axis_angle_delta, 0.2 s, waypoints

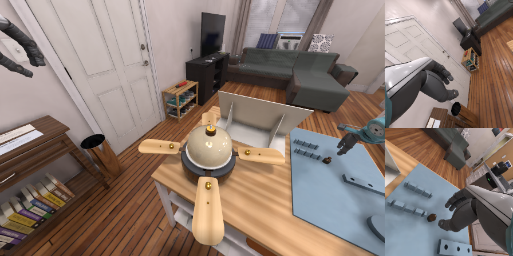R 555 -659 113, 0 0 -100, 68 -73 -1, 36, tips 15 21 124, 21 72 125, 4 73 125. L 507 388 467, 34 1 -94, -94 -5 -34, 26, tips 15 -26 124, 21 -68 125, 5 -68 125. Base. Head 0 39. Camera 173 0 544, 78 0 -63, 0 -100 0

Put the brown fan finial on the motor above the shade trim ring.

right position: 0.2 -1.0 -2.2; rotation: -0.49 -0.53 -0.69 0.5; gripper: 3.6; thumb: 0.0 0.0 0.0; index: 0.0 0.0 0.0; middle: 0.0 0.0 0.0
left position: 0.0 0.0 0.0; gripper: 2.6; thumb: 0.0 0.0 0.0; index: 0.0 -0.1 0.0; middle: 0.0 0.1 0.0
base: 0.0 0.0 0.0
head: -0.1 0.1
